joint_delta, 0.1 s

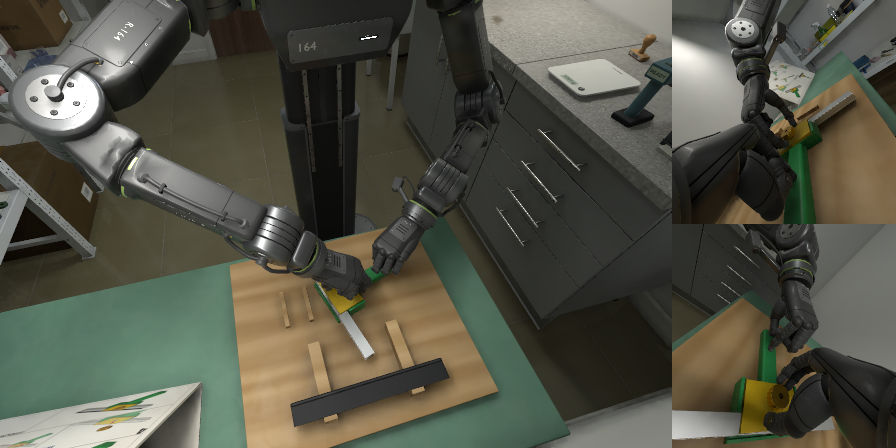R joints 76 44 -109 99 92 -30 -28, 463 -97 52, 0 -1 -100, 24 97 -1, 36, tips 13 15 104, 20 63 106, 5 63 105, -8 34 53, -18 32 48. L joints 14 24 -43 105 45 -41 -20, 441 -21 41, 19 -31 -93, -48 80 -37, 0, tips 18 -35 68, 16 -34 102, 5 -36 62, -9 -34 56, -19 -33 51. Torso joints 821. Base. Camera 745 -173 613, -60 15 -79, 26 96 -2

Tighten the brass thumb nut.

R461467573409684360162499t500502500i500498500m500500500r500500502l500500501 L500496494478502511488500t501498499i499501499m501500500r500500500l501500501 T499 B500500500
